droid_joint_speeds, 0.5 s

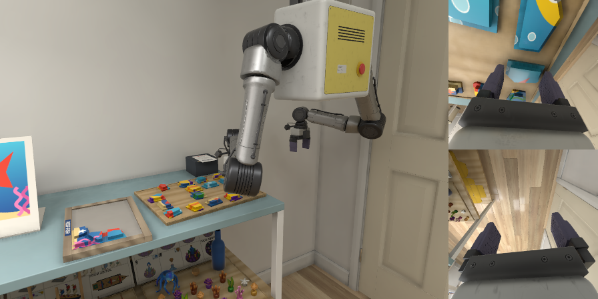R joints -8 38 -7 118 37 -101 22, 338 -356 940, 0 0 -100, 0 -100 0, 94. L joints -7 20 -34 122 12 -104 36, 270 143 896, 0 1 -100, -7 -100 -1, 66. Torso joints 520. Base. Camera -565 893 1287, 75 -62 -23, -64 -77 -2

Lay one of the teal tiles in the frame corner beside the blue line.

[0.00, 0.00, 0.00, 0.00, 0.00, 0.00, 0.00, 0.00, -0.01, 0.00, 0.00, -0.04, -0.01, 0.04, -0.01, 0.48, 0.000, 0.000, 0.000, 0.000]
